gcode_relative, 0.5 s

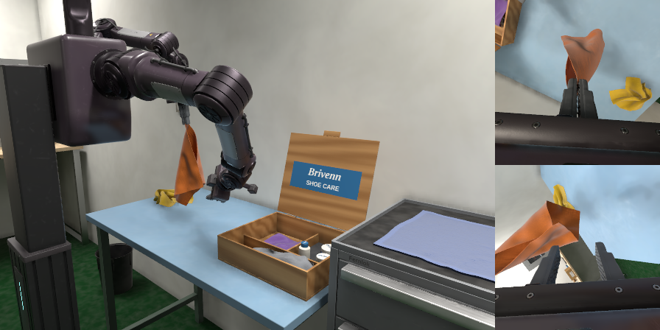R 373 -160 195, 26 86 -44, -49 -27 -83, 46. L 430 44 407, 6 -11 -99, -37 92 -13, 2. Base. Camera -363 -1035 523, 71 68 -21, 69 -72 0

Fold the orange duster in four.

T1 G91 G1 X-3.0 Y13.9 Z-1.1 A-5.4 B-17.9 C10.4 S43.4
T2 G91 G1 X-0.9 Y-1.1 Z0.0 A-0.1 B0.0 C-8.9 S0.0
